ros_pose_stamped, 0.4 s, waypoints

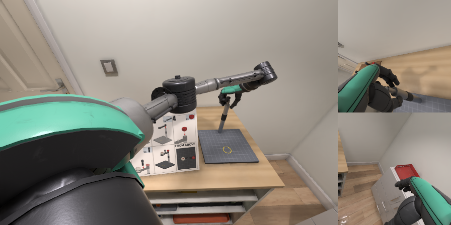R 386 -299 388, 0 0 -100, 100 0 0, 96, tips 15 -12 123, 21 106 124, 4 106 125, -13 107 122, -28 104 102. L 632 311 217, 0 0 -100, -3 -100 0, 24, tips 15 -27 124, 24 -66 125, 6 -66 125, -10 -40 66, -21 -39 59. Base. Head 52 36. Camera 78 69 593, 47 63 -61, 78 -62 -4
right_pose: {position: {x: 0.3862, y: -0.2992, z: 0.3881}, orientation: {x: -0.707, y: -0.707, z: 0.001, w: 0.001}}
right_gripper: {position: 0.0960}
right_thumb: {thumb_x: 0.0149, thumb_y: -0.0120, thumb_z: 0.1231}
right_index: {index_x: 0.0211, index_y: 0.1056, index_z: 0.1242}
right_middle: {middle_x: 0.0039, middle_y: 0.1063, middle_z: 0.1253}
right_ring: {ring_x: -0.0125, ring_y: 0.1067, ring_z: 0.1216}
right_little: {little_x: -0.0282, little_y: 0.1044, little_z: 0.1022}
left_pose: {position: {x: 0.6316, y: 0.3106, z: 0.2167}, orientation: {x: 1.000, y: -0.017, z: -0.001, w: 0.002}}
left_gripper: {position: 0.0242}
left_thumb: {thumb_x: 0.0152, thumb_y: -0.0271, thumb_z: 0.1241}
left_index: {index_x: 0.0235, index_y: -0.0663, index_z: 0.1253}
left_middle: {middle_x: 0.0058, middle_y: -0.0664, middle_z: 0.1251}
left_ring: {ring_x: -0.0097, ring_y: -0.0401, ring_z: 0.0658}
left_little: {little_x: -0.0213, little_y: -0.0391, little_z: 0.0594}
base: {forward: 0.0000, left: 0.0000, turn_left: 0.000}
head: {pan: 0.901, tilt: 0.628}

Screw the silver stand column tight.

right_pose: {position: {x: 0.3855, y: -0.2987, z: 0.3883}, orientation: {x: -0.707, y: -0.707, z: 0.000, w: 0.001}}
left_pose: {position: {x: 0.6280, y: 0.3092, z: 0.2163}, orientation: {x: 0.993, y: 0.117, z: -0.007, w: -0.002}}
left_gripper: {position: 0.0239}
left_thumb: {thumb_x: 0.0158, thumb_y: -0.0280, thumb_z: 0.1248}
left_index: {index_x: 0.0235, index_y: -0.0666, index_z: 0.1253}
left_middle: {middle_x: 0.0058, middle_y: -0.0664, middle_z: 0.1250}
left_ring: {ring_x: -0.0097, ring_y: -0.0407, ring_z: 0.0658}
left_little: {little_x: -0.0207, little_y: -0.0388, little_z: 0.0595}
base: {forward: -0.0001, left: 0.0000, turn_left: 0.001}
head: {pan: 0.896, tilt: 0.627}
